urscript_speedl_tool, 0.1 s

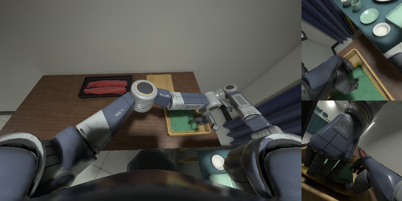R 277 610 330, -42 91 -5, -91 -42 -4, 37, tips 15 21 124, 21 73 126, 4 73 125, -12 73 122, -27 75 109. L 282 611 223, -40 92 -1, -92 -40 -4, 36, tips 15 -21 124, 21 -72 125, 4 -73 125, -12 -73 122, -28 -75 109. Base. Head 0 57. Camera 673, 0 84 54, 100 0 0

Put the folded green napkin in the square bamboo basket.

speedl(in_tool([0.002, -0.014, -0.041, 0.20, 0.01, 0.01]), a=5) # right
rq_move(156) # right
set_thumb([0.000, 0.000, 0.000]) # right
set_index([0.000, 0.000, 0.000]) # right
set_middle([0.000, 0.000, 0.000]) # right
set_ring([0.000, 0.000, 0.000]) # right
set_little([0.000, 0.000, 0.000]) # right
speedl(in_tool([0.002, -0.017, -0.040, 0.18, 0.01, 0.01]), a=5) # left
rq_move(158) # left
set_thumb([0.000, 0.000, 0.000]) # left
set_index([0.000, 0.000, 0.000]) # left
set_middle([0.000, 0.000, 0.000]) # left
set_ring([0.000, 0.000, 0.000]) # left
set_little([0.000, 0.000, 0.000]) # left
set_base([0.000, 0.000, 0.00])
set_head([0.00, 0.00])
